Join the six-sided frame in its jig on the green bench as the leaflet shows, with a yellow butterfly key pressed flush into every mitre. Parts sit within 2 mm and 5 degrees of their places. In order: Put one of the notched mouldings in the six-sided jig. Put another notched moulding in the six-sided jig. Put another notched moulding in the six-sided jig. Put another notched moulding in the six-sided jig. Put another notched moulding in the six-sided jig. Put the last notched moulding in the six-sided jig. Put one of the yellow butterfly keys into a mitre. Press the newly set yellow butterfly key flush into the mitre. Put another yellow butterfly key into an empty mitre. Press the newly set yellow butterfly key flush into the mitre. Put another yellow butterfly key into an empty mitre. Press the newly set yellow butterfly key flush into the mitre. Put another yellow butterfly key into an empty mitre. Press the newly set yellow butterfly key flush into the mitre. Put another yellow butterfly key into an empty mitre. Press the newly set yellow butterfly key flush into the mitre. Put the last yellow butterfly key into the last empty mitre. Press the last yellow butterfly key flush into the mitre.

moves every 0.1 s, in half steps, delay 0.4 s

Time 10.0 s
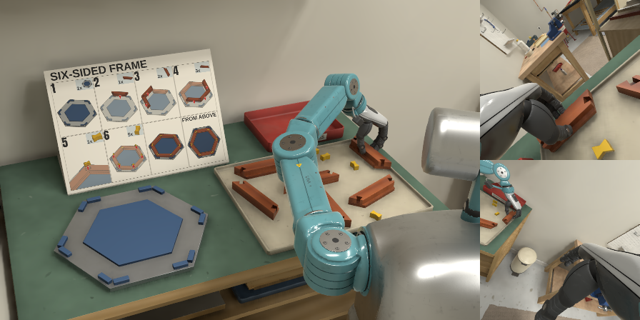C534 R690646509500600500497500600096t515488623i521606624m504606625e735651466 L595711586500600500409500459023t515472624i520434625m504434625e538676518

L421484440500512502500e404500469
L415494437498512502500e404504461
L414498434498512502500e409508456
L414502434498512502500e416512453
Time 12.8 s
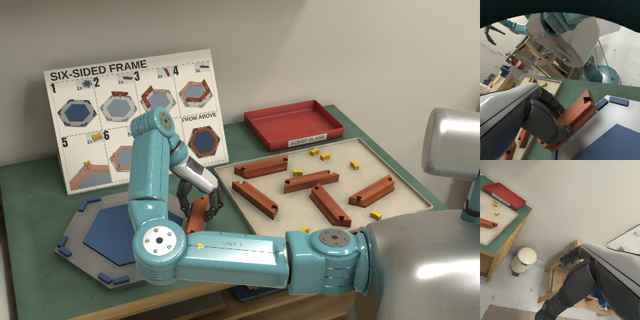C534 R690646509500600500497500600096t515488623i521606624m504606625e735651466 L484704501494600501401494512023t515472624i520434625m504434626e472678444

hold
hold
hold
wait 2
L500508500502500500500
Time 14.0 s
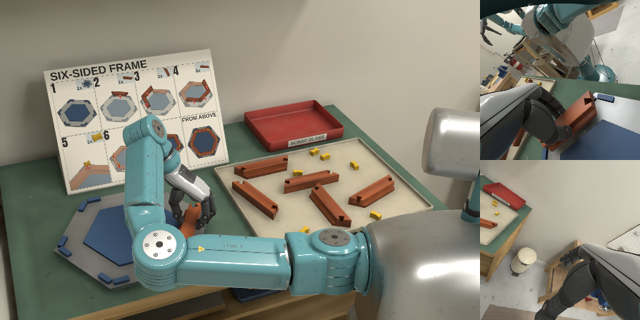C534 R690646509500600500497500600096t515488623i521606624m504606625e735651466 L481707499494600502401494513023t514473624i520435625m504434626e472678440

L504506499
L502506498501500496500t503476492
L498508500500500490500
L494514501498500489500t504478492i500510497m500507498
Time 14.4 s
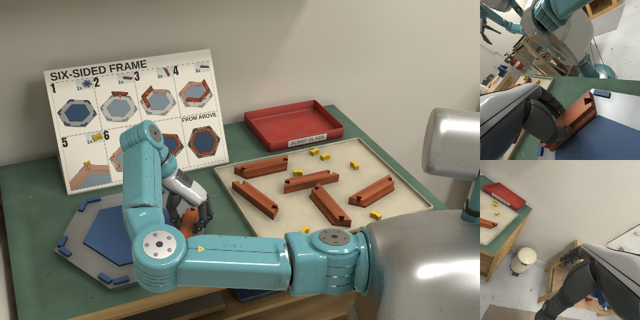C534 R690646509500600500497500600096t515488623i521606624m504606625e735651466 L480710499494600502401494513023t514473624i520435625m504434626e473678440

L493516503498500491500
hold
hold
L498516502498502500500
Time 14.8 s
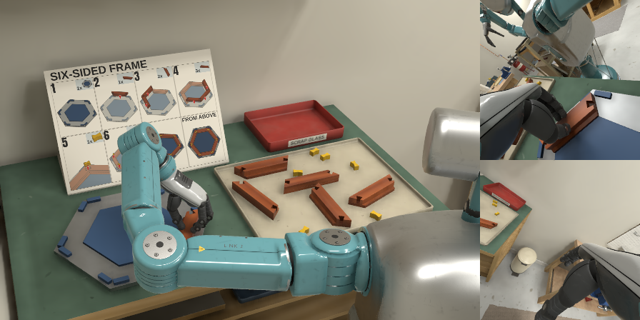C534 R690646509500600500497500600096t515488623i521606624m504606625e735651466 L480710499498600502401498512013t514468623i520441623m504438624e473678440

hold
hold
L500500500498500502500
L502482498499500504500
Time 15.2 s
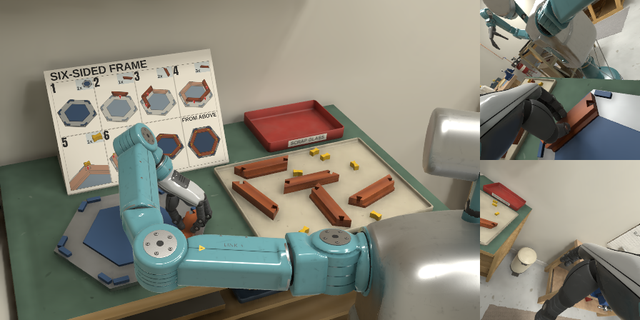C534 R690646509500600500497500600096t515488623i521606624m504606625e735651466 L480710499501600502401501512013t514467623i520441624m504437625e472678440

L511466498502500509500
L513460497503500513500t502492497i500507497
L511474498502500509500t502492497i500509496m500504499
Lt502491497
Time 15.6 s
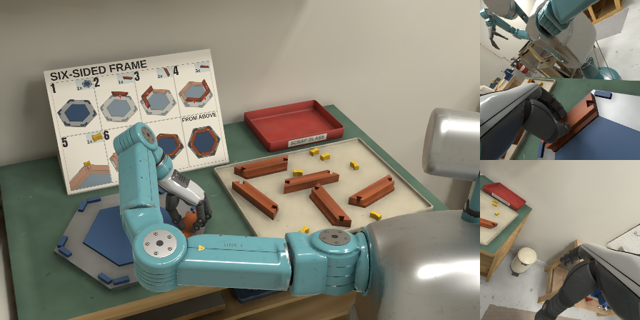C534 R690646509500600500497500600096t515488623i521606624m504606625e735651466 L480709499501600501401500512010t515464622i520441624m504438625e472678441

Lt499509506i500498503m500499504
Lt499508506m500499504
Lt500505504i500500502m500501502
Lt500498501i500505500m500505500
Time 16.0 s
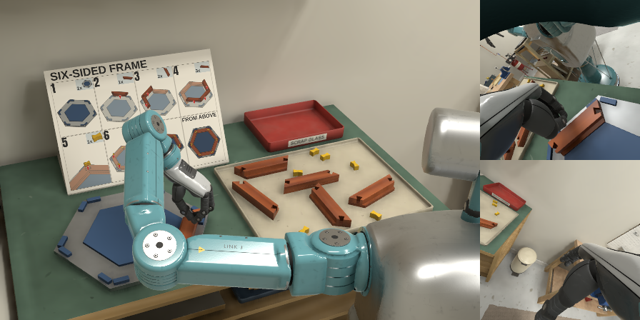C534 R690646509500600500497500600096t515488623i521606624m504606625e735651466 L482703499494600503401494512000t516453619i521445623m504446622e472678441

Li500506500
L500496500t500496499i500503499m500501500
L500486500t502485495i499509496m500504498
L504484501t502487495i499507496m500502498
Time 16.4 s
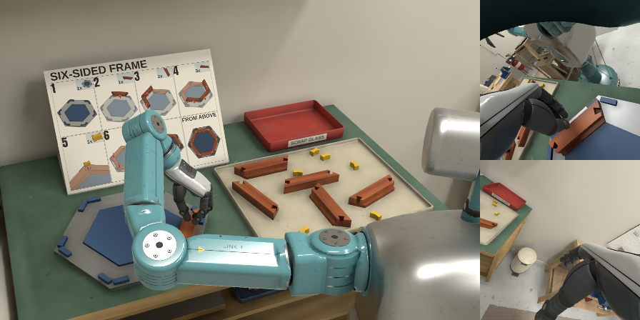C534 R690646509500600500497500600096t515488623i521606624m504606625e735651466 L482703499494600503401494512000t515460624i521444626m504446625e472678441

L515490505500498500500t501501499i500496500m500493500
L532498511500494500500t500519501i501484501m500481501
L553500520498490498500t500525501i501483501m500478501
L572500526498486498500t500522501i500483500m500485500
